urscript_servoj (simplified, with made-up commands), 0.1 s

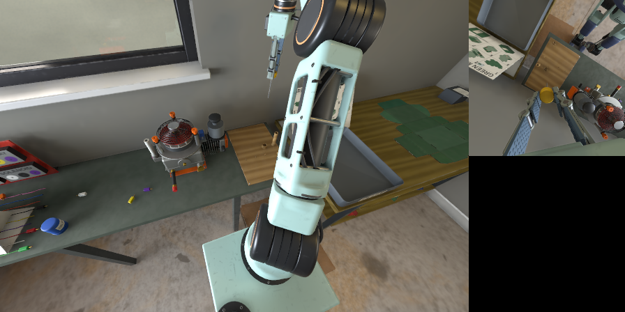R joints 36 37 24 53 -14 93 -62, 560 -245 1225, 0 0 -100, -69 72 0, 31. Torso joints 410. Base. Camera -9 110 1538, 57 -20 -79, -33 -94 0
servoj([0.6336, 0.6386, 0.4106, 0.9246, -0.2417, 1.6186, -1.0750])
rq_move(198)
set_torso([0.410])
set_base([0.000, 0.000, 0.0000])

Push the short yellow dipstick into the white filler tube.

servoj([0.6323, 0.6385, 0.4105, 0.9247, -0.2424, 1.6185, -1.0738])
rq_move(255)
set_base([0.001, 0.020, 0.0000])
